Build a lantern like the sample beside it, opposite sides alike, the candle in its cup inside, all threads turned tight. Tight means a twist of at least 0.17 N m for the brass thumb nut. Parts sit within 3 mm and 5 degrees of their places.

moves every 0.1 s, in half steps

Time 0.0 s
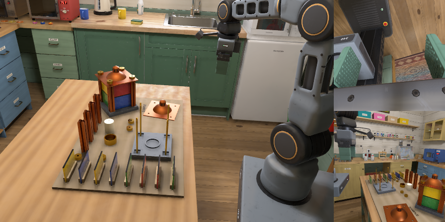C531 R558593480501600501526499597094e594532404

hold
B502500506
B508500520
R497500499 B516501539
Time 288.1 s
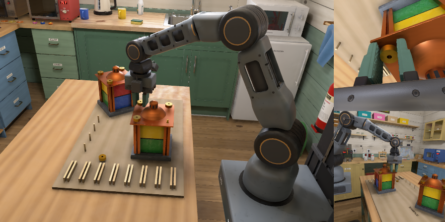C531 R486622459500600501594500466023e552542416

R500500500501614502500
R500500500500616500500
R500500500500618500500
R500498500501616502500
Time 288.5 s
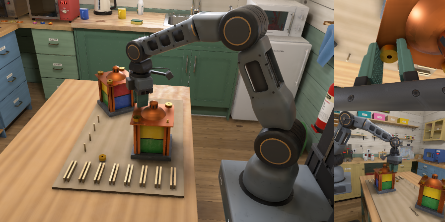C531 R486622459500600501533501406023e552542416

R500498500501614502500
R500500500500608500500
R500498500500566500500
R500498500500524500500
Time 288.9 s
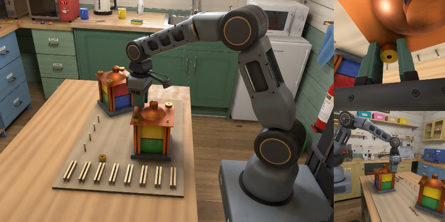C531 R486622459500600501472501404023e552542416

hold
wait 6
R500498500500500500510
R500498500500500500505
hold
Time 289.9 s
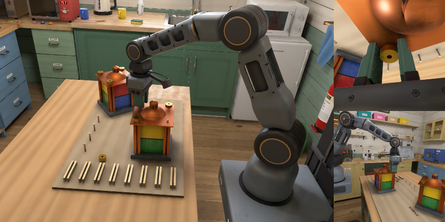C531 R486622459500600501471501404029e552542416

hold
R502498499500474500500
R502498499500426500500
R500498500500394500500
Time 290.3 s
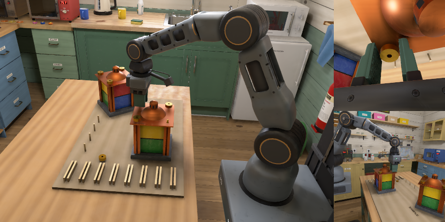C531 R486622459500600501487501401028e552542416

R500498500500386500500
R500500500500384500500
R500500500500384500500
R500500500500386500500
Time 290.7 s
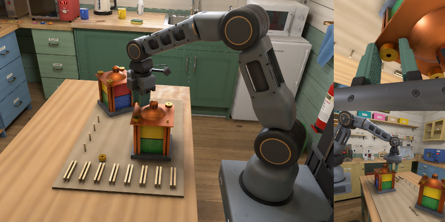C531 R486621459500600501575501434028e552542416

R500500500500384500500
R500500500500384500500
R500500500500384500500
R500500500502386499500
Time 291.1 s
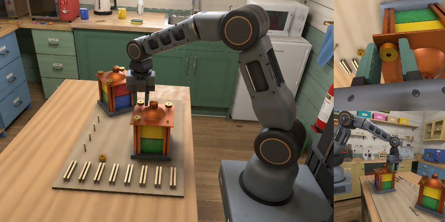C531 R486622459499600501599500515028e552542416

R500500500502384499500
R500500500500384500500
R500500500499384498500
R500500500500384500500
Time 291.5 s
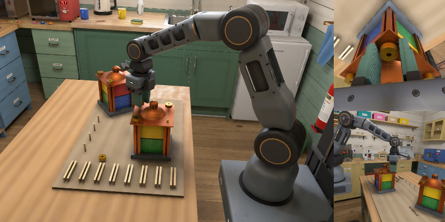C531 R486622459500600501551499586028e552542416

R500500500500384500500
R500500500500386500500
R500500500500386500500
R500500500502386499500
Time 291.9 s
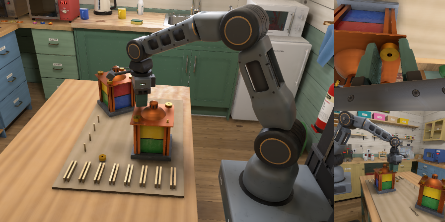C531 R486622459500600501467499594028e552542416

R500498500502384499500
R500498500500384500500
R500500500500384500500
R500500500500384500500
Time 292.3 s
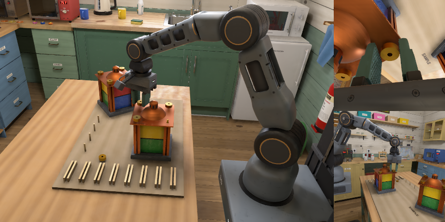C531 R486621459500600501406499534028e552542416

R500500500500384500500
R500500500500384500500
R500500500500386500500
R500500500500410500472
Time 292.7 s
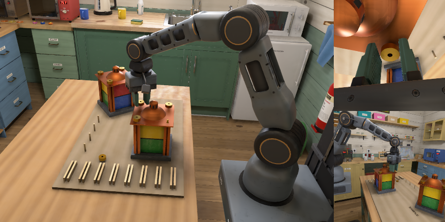C531 R486621459500600501414500449028e552542416

R500500500500456500500
hold
hold
hold
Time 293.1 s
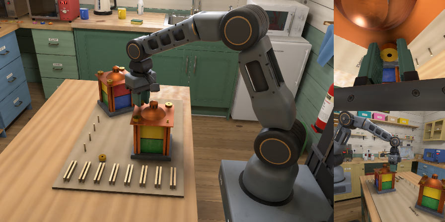C531 R486621459500600501425500433024e552542416

hold
R501500502500528500500
R501500502500574500500
R501500502500604500500
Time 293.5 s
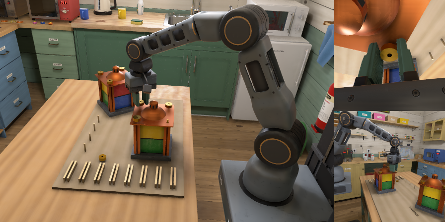C531 R486621459500600501407500464023e552542416

R501500502500616500500
R501500502500618500500
R501500502500618500500
R503500501500616500500
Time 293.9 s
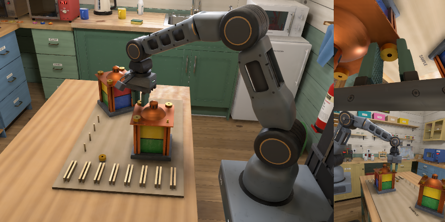C531 R486621459500600501413499549023e552542416

R503500501500616500500
R503500501500616500500
R503500501500618500500
R503500501500616500500
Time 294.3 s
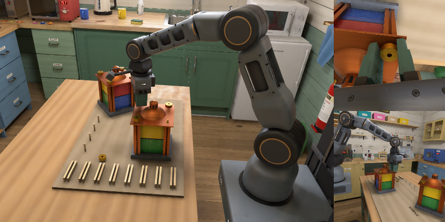C531 R486622459500600501483499598023e552542416

R503500501500616500500
R502500499500618500500
R502500499500618500500
R502500499500616500500
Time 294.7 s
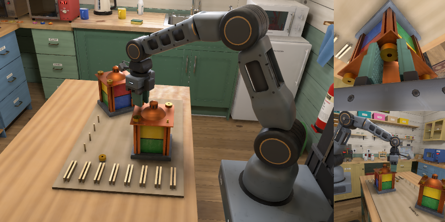C531 R486622459500600501565499576023e552542416

R502500499498616501500
R502500499498616501500
R502500499500616500500
R502500499500618500500
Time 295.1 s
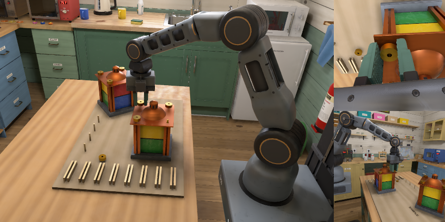C531 R486622459500600501600500499023e552542416

R502500499500616500500
R502500499500616500500
R502500499500616500500
R502500499500616500500
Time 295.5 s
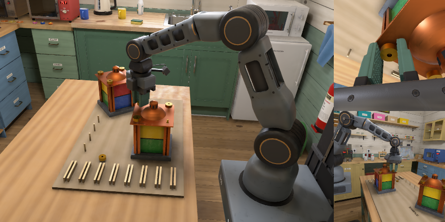C531 R486622459500600501562501422023e552542416

R500500500500616500500
R500500500500616500500
R500500500501618502500
R500500500501590502500
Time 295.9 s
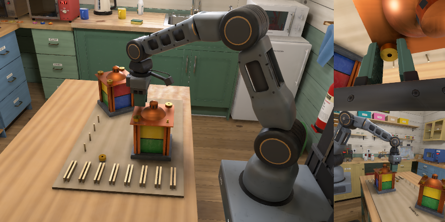C531 R486622459500600501481501402023e552542416

R500500500500542500500
R500500500500510500500
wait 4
R500502500
hold
hold
R500502500500500500510
R500502500500500500505
hold
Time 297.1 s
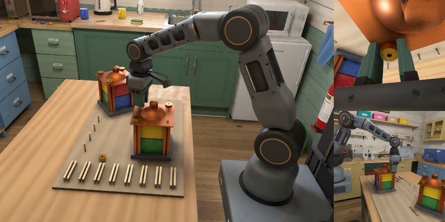C531 R486622459500600501472501404023e552542416

hold
hold
hold
R500500500500474500500
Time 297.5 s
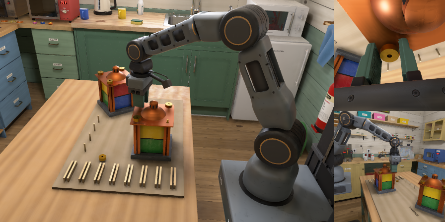C531 R486622459500600501474501403028e552542416

R500500500500426500500
R500500500500394500500
R500500500500386500500
R500500500500386500500
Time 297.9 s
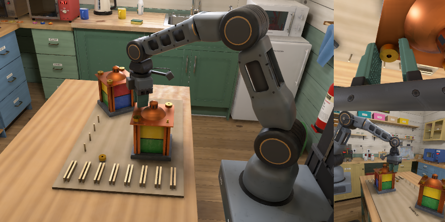C531 R486622459500600501549501413028e552542416

R500500500500386500500
R500500500500384500500
R500498500500384500500
R500498500500386500500
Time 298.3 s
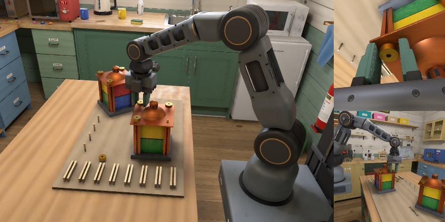C531 R486622459500600501598501483028e552542416

R500500500502384499500
R500500500502384499500
R500500500500384500500
R500500500500386500500
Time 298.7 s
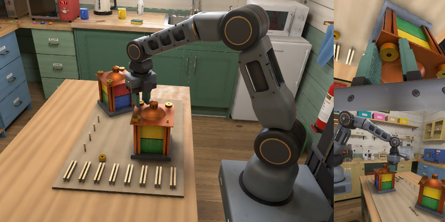C531 R486622459499600501576500565028e552542416

R500500500500386500500
R500500500499384498500
R501500502500384500500
R500500500500386500500
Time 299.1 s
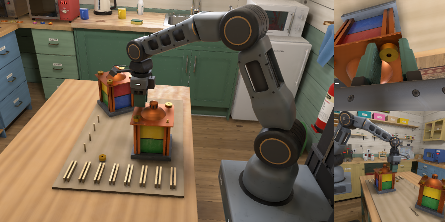C531 R486622459499600501498499600028e552542416

R500500500502384499500
R500500500502384499500
R500500500500384500500
R500500500500386500500
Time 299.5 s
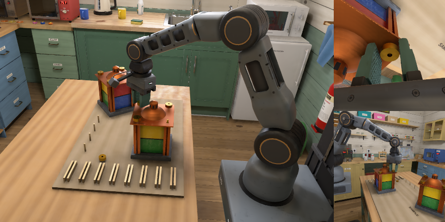C531 R486622459500600501422499562028e552542416

R500500500500386500500
R500500500500384500500
R500500500500384500500
R500500500500386500500
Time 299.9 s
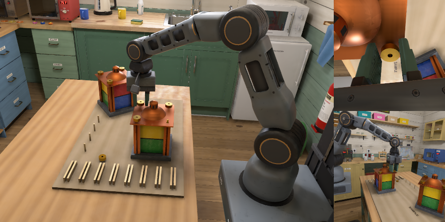C531 R486622459500600501402500480028e552542416

R500500500500386500500
R500500500500410500472
R500500500500456500500
hold
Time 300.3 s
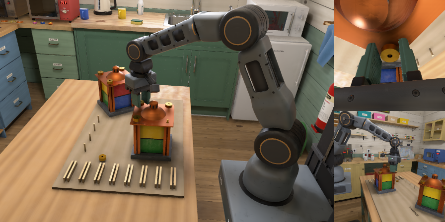C531 R486622459500600501425500434028e552542416

hold
hold
hold
R500500500500526500500
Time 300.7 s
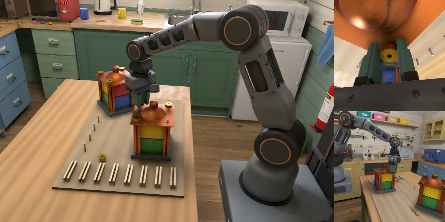C531 R486622459500600501423500436024e552542416

R500500500500572500500
R500500500500604500500
R501500502500616500500
R501500502500618500500
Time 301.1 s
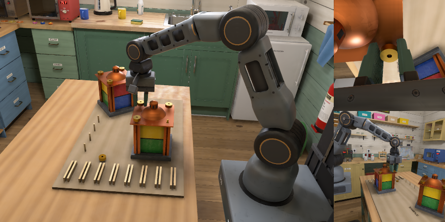C531 R486622459500600501400500508024e552542416

R501500502500616500500
R501500502500614500500
R503500501500614500500
R503500501500616500500
